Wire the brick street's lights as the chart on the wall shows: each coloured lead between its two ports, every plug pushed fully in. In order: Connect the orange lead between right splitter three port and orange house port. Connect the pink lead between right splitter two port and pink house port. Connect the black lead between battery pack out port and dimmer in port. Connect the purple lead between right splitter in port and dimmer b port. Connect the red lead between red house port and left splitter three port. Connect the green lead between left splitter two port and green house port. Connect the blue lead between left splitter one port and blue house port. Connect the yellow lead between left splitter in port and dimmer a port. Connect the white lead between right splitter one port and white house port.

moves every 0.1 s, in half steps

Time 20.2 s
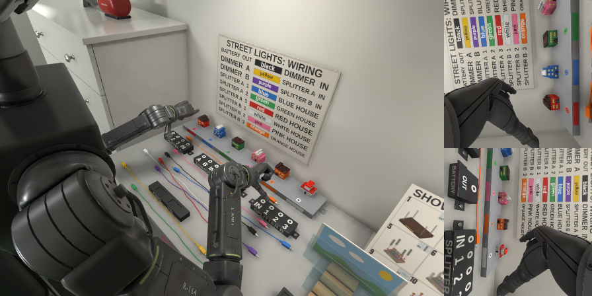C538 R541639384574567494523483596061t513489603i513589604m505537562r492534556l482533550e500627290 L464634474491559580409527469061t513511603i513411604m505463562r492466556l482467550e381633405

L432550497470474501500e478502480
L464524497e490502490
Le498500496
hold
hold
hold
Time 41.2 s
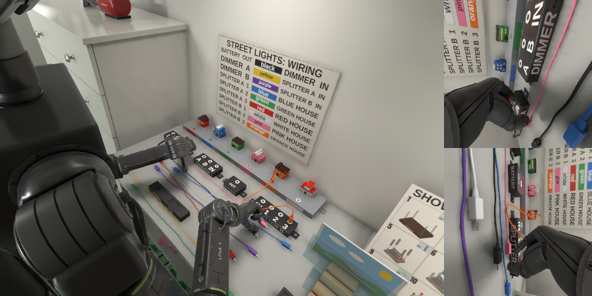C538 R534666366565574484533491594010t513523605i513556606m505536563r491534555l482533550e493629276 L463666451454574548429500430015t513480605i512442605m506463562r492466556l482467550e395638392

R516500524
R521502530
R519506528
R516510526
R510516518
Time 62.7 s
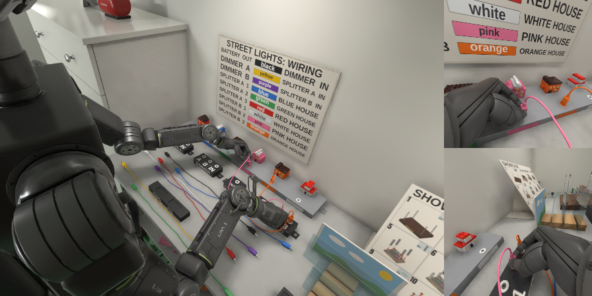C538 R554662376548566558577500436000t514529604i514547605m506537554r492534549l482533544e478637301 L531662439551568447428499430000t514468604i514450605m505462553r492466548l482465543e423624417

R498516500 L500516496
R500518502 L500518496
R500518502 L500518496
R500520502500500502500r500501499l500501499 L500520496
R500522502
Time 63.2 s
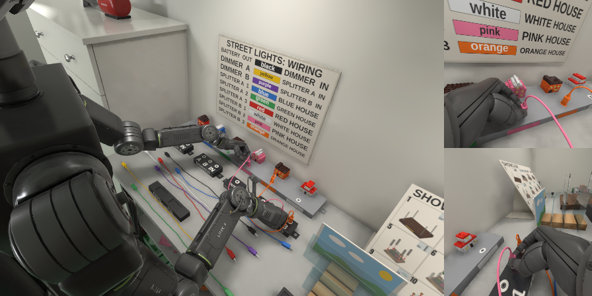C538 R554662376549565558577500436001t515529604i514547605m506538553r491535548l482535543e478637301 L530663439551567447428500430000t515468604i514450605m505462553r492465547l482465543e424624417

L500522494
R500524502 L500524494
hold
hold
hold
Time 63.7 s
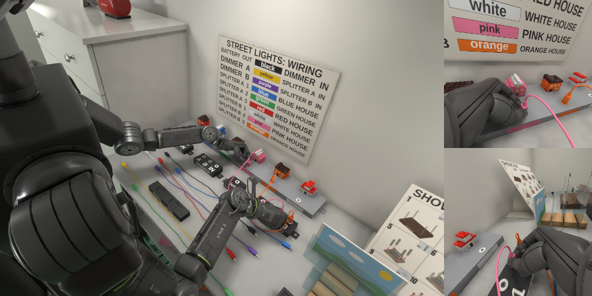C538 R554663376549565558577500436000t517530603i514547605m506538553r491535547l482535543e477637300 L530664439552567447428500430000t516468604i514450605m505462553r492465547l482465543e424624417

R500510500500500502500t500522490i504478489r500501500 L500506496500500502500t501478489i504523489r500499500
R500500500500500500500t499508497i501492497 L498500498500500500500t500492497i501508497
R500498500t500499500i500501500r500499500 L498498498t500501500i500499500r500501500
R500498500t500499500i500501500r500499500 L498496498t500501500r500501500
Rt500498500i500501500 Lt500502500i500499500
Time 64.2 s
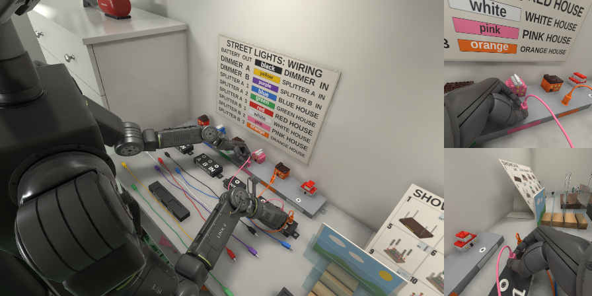C538 R554663376549565558577500436004t517527604i514550605m506538553r492535547l482535543e477637300 L530664439552567447428500430003t516470604i514447605m505462553r492465547l482465543e423625417

R498496498t500498500i500502500 Lt500502500i500498500
Rt499495500i499506500m500500501r500500501l500500501 Lt499507500i500495500m500500501r500500501l500501501
Rt497495501i499507500m500500502r500499503l501498502 Lt498507500i499494500m500501505r500501503l501502502
Ri499505500m500499506l500499503 Li499496500m500500505r500499504l500501503
Rm500500505r500499506l501498505 Lt498503500i499500500m500500505r500501505l501502504
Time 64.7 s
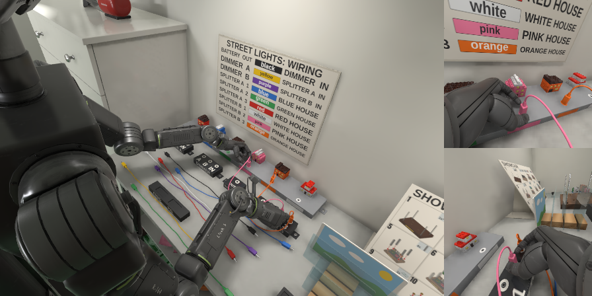C538 R554662376549565558577500436012t514522604i513557605m506537556r492534550l482534545e477637300 L530664439552567447428500430013t514477604i513441605m505463557r492465550l482466545e422625417

Rt498499500m499500505 Lm500500502l500501505
R498494498t499499500i500501500m499500502l500500503e508498496 L498494498t499502500i500501500m500500502r500500502
R496480494t499499500m500500502r500500502l500500501 L498482500m500500502r500500502
R492458490498498498500i500501500m500500502l500500502 L496460502502500498500
R488426484492490496500r500500501l500500501 L494426502508504496500m500500502r500500502l501500501
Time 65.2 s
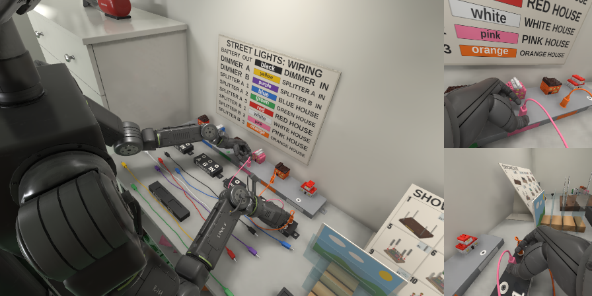C538 R553659375549565558577499436014t513521605i513558605m505537561r492533555l482533549e477637299 L530660439552567447428500430014t513479604i513442605m505463560r492466554l482467549e422625417

R486406482484482494500l500500501 L492400502516508494500m500500502
R490408486476474492500m500500501e531492467 L492392502526514490500
R494428492470468489500e537490469 L490400504532516487500
R498452498468464487500m500500501e526492478 L486416506536518485500
R500470500466462487500e514496484 L480432510536516485500
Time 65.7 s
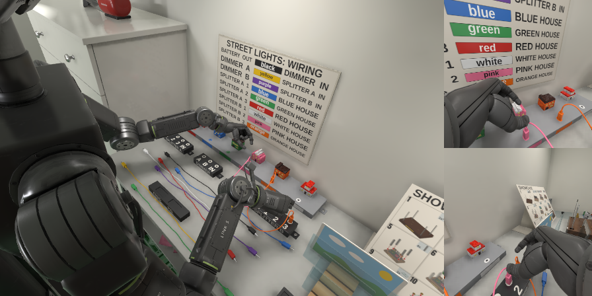C538 R552644373542572555587484454014t513521605i513558605m505537562r492534555l482533550e482636293 L528642440552573456423518439014t513479604i513442605m505463562r492466555l482467550e417623422

R500482502464464487500e502500490 L468446513538516485500
R500490500464464485500e508498488 L456460517538514487500
R500494502464466485500 L440474521540512487500
R498496500464466485500 L426488525542508489500
R492496498462466485500 L410494528542506491500
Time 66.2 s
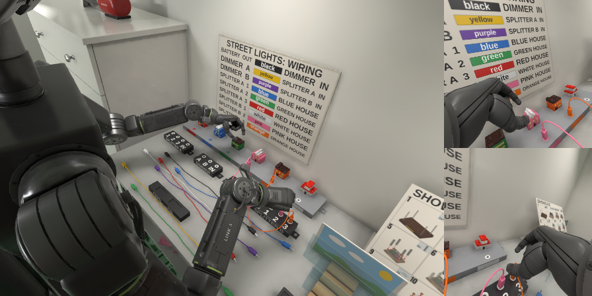C538 R552643374538580546592468479014t513521605i513558605m505537562r492534555l482533550e484635290 L520636445555578470421537452014t513479604i513442605m505463562r492466555l482467550e406622427

R486498494462468483500 L398498528544504493500
R476498490460470483500 L388498526544500495500
R468498487460470483500 L378498524546498499500
R460498483458472485500 L372498522546494503500
R452500481458474485500e488502480 L366500522546490507500
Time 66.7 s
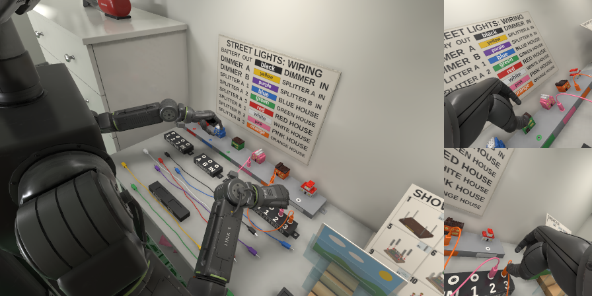C538 R546643371540587529589455512014t513521605i513558605m505537562r492534555l482533550e489633284 L495635452557582499422553467014t513479604i513442605m505463562r492466555l482467550e383620428

R448500479456476487500e464512493 L364502524546486511500
R448500479456478487500e448518501 L364506526546482515500
R448498481456482489500e448518507 L366512528544478519500
R450500481456484489500e452516511 L370520526542476523500
R454500483456486491500e454516515 L380528520538472525500
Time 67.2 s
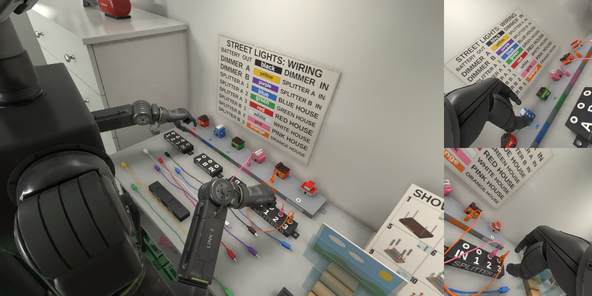C538 R536643367545589508581455538014t513521605i513558605m505537562r492534555l482533550e481636283 L469637458545584530420553473014t513479604i513442605m505463562r492466555l482467550e361618418

R458500485458488493500e454514521 L390534512535470529500
R462500491460490495500e457514529 L404540504531468531500
R468502495460492497500e459512537 L416544496527466536500
R476510500460494499500e461510543 L432550489523464538500
R482516504460494499500e465506545 L446554485519464538500
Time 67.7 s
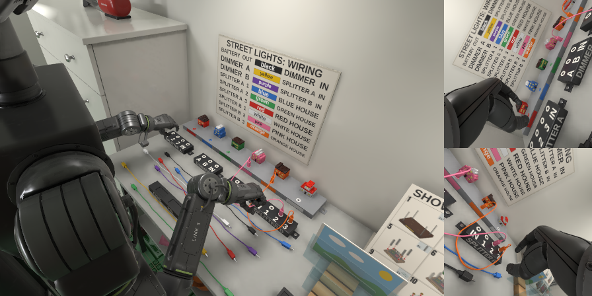C538 R530644365549586486577465554014t513521605i513558605m505537562r492534555l482533550e472638288 L451646458518583553416541465014t513479604i513442605m505463562r492466555l482467550e355623399

R488524506462494501500e467506545 L462558483515462540500
R492532506462494503500e469504543 L474558480511462540500
R496542506464496505500e473502541 L486556480507462540500
R498550506464496505500e475500538 L492554484503462540500
R500558504464496505500e473500539 L498550488499462540500
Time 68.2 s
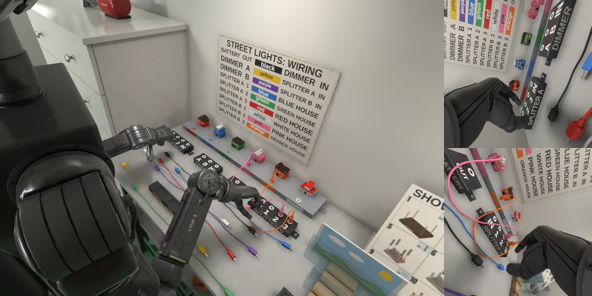C538 R529650366548582468575480563014t513521605i513558605m505537562r492534555l482533550e466639297 L446656456486580559418524448014t513479604i513442605m505463562r492466555l482467550e366632384

R500564504464496507500e475500536 L502546492497464540500e584530496
R498566502468496507500e485498530 L506540496493466536500e574522517
R498564502472496507500 L506536498493472532500e564516523
R498556500480498506500 L504530498492478522500
R498544498 L502524498
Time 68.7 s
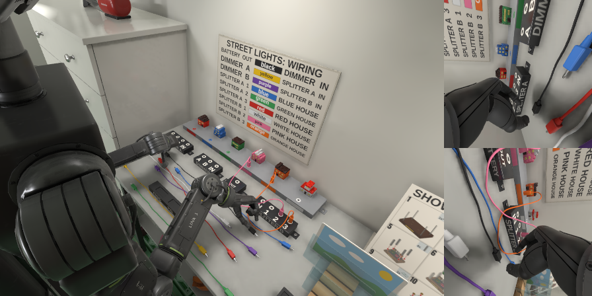C538 R529663366546575451574498567014t513521605i513558605m505537562r492534555l482533550e463639302 L445665455455575549428502430014t513479604i513442605m505463562r492466555l482467550e381637385

R498528498 L500514498498494506500
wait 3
L500498498
R500498498
hold
hold
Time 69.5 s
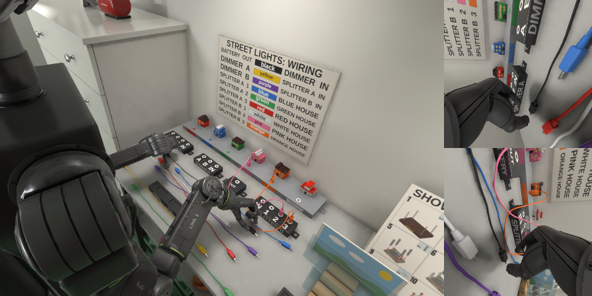C538 R529666366545575451574500567014t513521605i513558605m505537562r492534555l482533550e463639303 L445666455453574547429500429014t513479604i513442605m505463562r492466555l482467550e382638385

R500504498 L498504498500502500500
R502508500498500500500 L498508500500504500500
R502516500 L498514500498506500500
R502520500 L498520500
R502522500 L500522500500504500500
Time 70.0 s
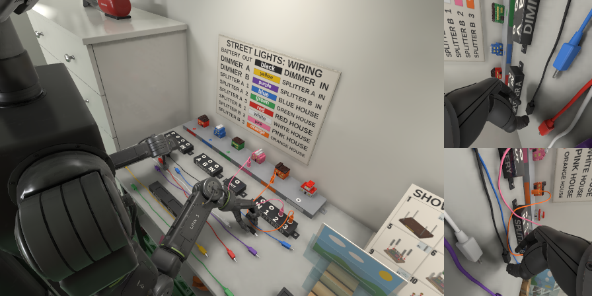C538 R529668366545574450574500567014t513521605i513558605m505537562r492534555l482533550e464639303 L445668455454575548428500431014t513479604i513442605m505463562r492466555l482467550e381637386

R500520498t500503500i500498500 L500522498t500499501i500503500
R500518498t500505500i500496500 L500518498t500496501i500505500
R500512498t500505500i500496500 L500512498t500496500i500505500
R500508498t500505500i500496500 L498508498t500494500i500505500
Rt499504500i500496500 Lt500494500i501505500
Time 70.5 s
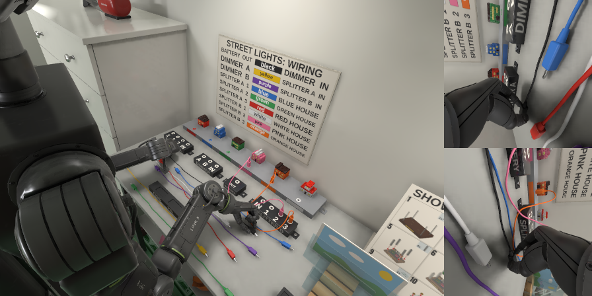C538 R529671366545574450574500567007t513526605i513554605m505537562r492534555l482533550e464639303 L445672455454574549427500432008t513475605i513447605m505463562r492466555l482467550e381637385

Rt499504500i500496500 Li501505500
Rt499505500i500495500 Lt500495500i501506500
Rt500505500i500495500 Lt500497499i500503499
Rt500502499i500498499 Lt501493497i501507497m500500499r500500499l500500499
Rt501506497i501494497m500500499r500500499l501500499 Lt501489496i502511496m500500497r500500497l500500498
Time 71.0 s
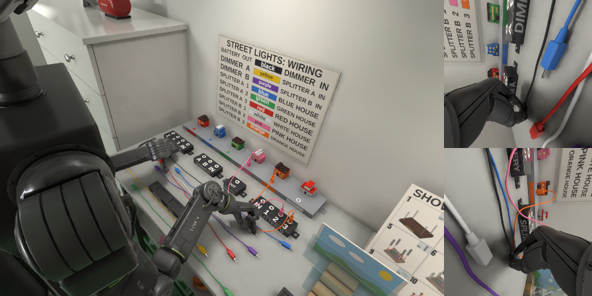C538 R529672366545574450574500567002t512529605i513551606m505537562r492534555l482533550e464639303 L445672455454574549427500432002t513472604i514451605m505463562r492466555l482467550e381637385

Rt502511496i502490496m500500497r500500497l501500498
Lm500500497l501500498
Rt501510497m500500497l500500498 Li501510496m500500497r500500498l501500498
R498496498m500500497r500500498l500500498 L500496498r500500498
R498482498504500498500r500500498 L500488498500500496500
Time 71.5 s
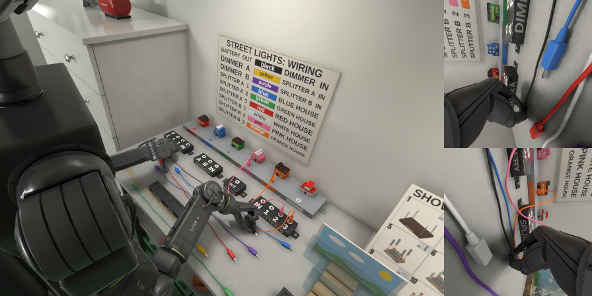C538 R529671366545574450574500567001t512530604i514550605m505537558r492533552l482533547e464639303 L445672455454574549427500432002t513471604i514451605m505463557r492466551l483467547e381637385

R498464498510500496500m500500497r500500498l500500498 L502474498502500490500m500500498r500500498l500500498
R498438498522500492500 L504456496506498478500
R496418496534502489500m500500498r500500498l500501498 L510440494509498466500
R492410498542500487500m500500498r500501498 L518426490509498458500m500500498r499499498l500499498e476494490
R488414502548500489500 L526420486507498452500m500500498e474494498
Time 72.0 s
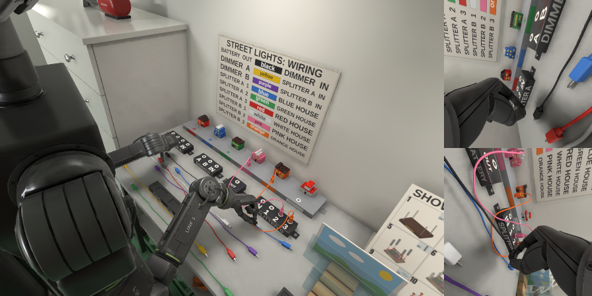C538 R529660367549579462574486566000t512531604i514549605m505537555r492534549l482534544e462639299 L447663455466579551429514431000t513466603i515457603m505463555r492466549l482467545e378637383

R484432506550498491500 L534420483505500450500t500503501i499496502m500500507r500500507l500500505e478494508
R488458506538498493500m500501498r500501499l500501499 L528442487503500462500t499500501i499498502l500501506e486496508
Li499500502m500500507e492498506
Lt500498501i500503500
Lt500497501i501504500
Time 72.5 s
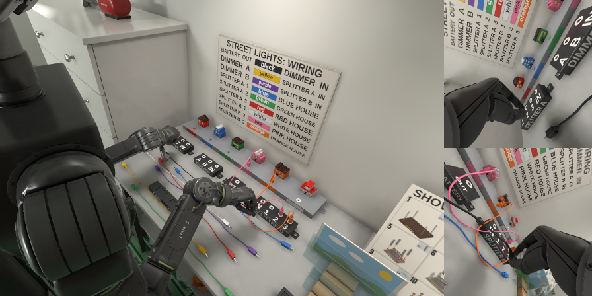C538 R527652368552583481572469561000t512532604i514548605m505538552r492535548l482535543e459639295 L453653453484583553434531431000t512466604i514456606m505463562r492466556l482467550e376636385

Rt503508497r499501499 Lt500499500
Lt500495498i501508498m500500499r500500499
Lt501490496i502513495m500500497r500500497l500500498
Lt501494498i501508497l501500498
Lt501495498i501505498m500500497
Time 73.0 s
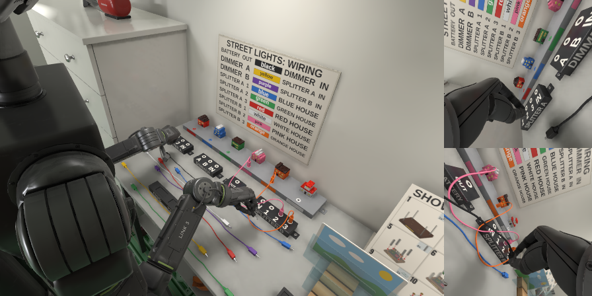C538 R527652368552583481572469561000t514532604i514549605m505538552r491536547l482535543e459639294 L453653453485583553434531432000t512466604i514458605m505463560r492466554l482467548e376636385

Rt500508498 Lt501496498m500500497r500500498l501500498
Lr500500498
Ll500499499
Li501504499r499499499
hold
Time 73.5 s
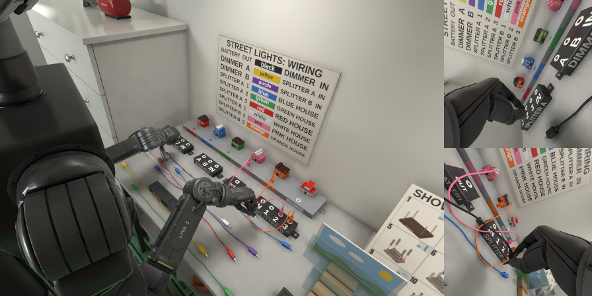C538 R527652368552583481572469561000t513532604i514548605m505538552r491536547l482535543e459639294 L453653453485583553434531432000t512466604i514457605m505463557r492466551l483467546e376636385

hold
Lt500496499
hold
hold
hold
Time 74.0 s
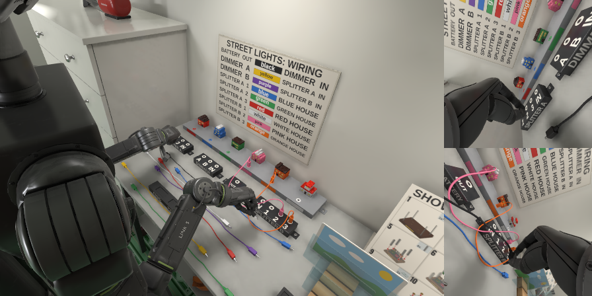C538 R527652368552583481572469561000t513532604i514548605m505538552r491536547l482535543e459639294 L453653453485583553434531432000t512467604i515458605m505463557r491465551l482466546e376636385

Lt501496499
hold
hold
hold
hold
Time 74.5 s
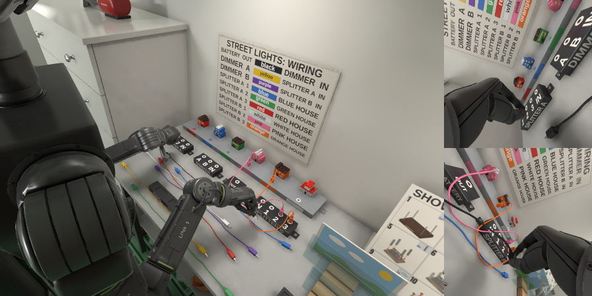C538 R527652368552583481572469561000t513532604i514548605m505538552r491536547l482535543e459639294 L453653453485583553434531432000t512467604i515458605m505463557r491465551l482466546e376636385

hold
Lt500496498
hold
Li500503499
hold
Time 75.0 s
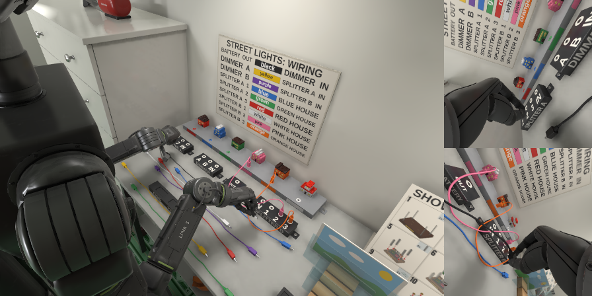C538 R527652368552583481572469561000t513532604i514548605m505538552r491536547l482535543e459639294 L453653453485583553434531432000t512467604i515458605m505463557r491465551l482466546e376636385

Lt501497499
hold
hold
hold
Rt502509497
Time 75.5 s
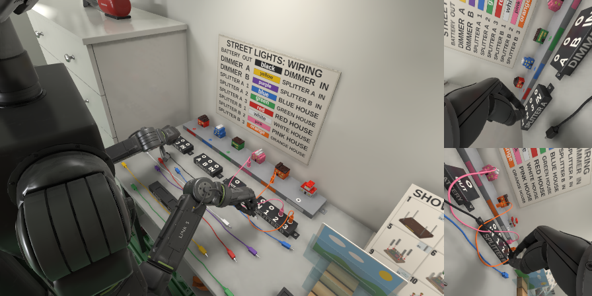C538 R527652368552583481572469561000t513531604i514548605m505538552r491536547l482535543e459639294 L453653453485583553434531432000t512467604i515458605m505463557r491465551l482466546e376636385

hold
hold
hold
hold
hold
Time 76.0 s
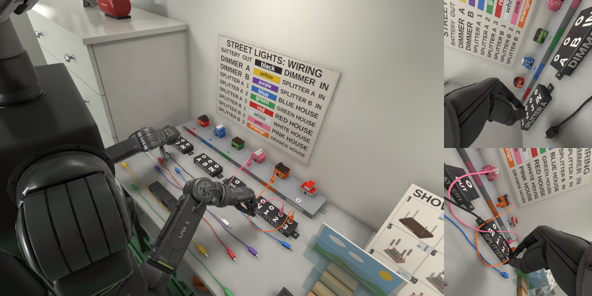C538 R527652368552583481572469561000t513531604i514548605m505538552r491536547l482535543e459639294 L453653453485583553434531432000t512467604i515458605m505463557r491465551l482466546e376636385

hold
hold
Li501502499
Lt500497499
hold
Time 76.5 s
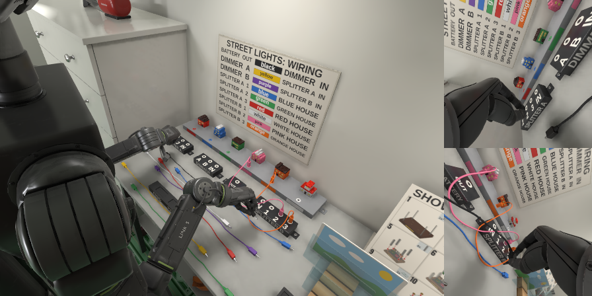C538 R527652368552583481572469561000t513531604i514549605m505538552r491536547l482535543e459639294 L453653453485583553434531432000t512468604i515459605m505463557r491465551l482466546e376636385

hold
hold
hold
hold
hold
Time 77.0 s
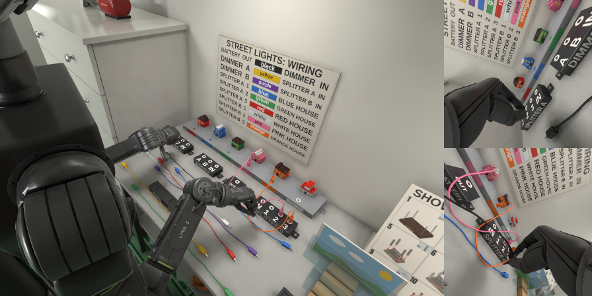C538 R527652368552583481572469561000t513531604i514549605m505538552r491536547l482535543e459639294 L453653453485583553434531432000t512468604i516460605m505463557r491465551l482466546e376636385

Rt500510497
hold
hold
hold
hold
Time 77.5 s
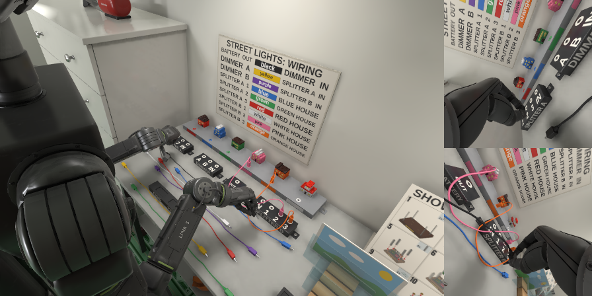C538 R527652368552583481572469561000t512531604i514549605m505538552r491536547l482535543e459639294 L453653453485583553434531432000t512468604i516460605m505463557r491465551l482466546e376636385

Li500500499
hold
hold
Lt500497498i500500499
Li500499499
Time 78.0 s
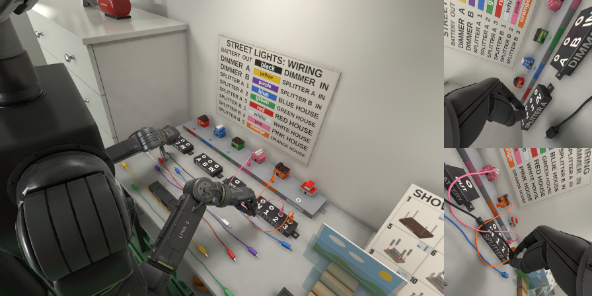C538 R527652368552583481572469561000t512531604i514550605m505538552r491536547l482535543e459639294 L453653453485583553434531432000t512469604i515460605m505463557r491465551l482466546e376636385

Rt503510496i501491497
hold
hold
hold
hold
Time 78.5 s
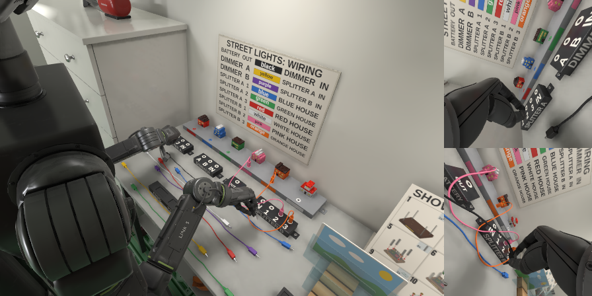C538 R527652368552583481572469561001t513531604i513550605m505538552r491536547l482535543e459639294 L453653453485583553434531432000t512469603i515460605m505463557r491465551l482466546e376636385

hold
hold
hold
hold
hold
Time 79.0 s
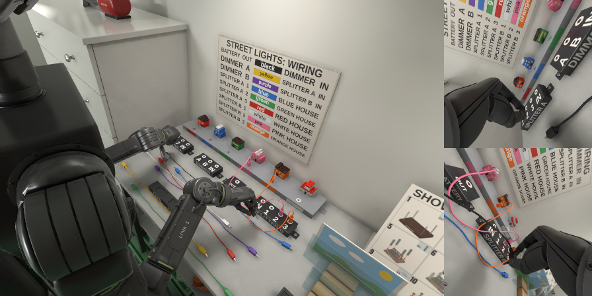C538 R527652368552583481572469561001t513531604i513550605m505538552r491536547l482535543e459639294 L453653453485583553434531432000t512469603i515460605m505463557r491465551l482466546e376636385

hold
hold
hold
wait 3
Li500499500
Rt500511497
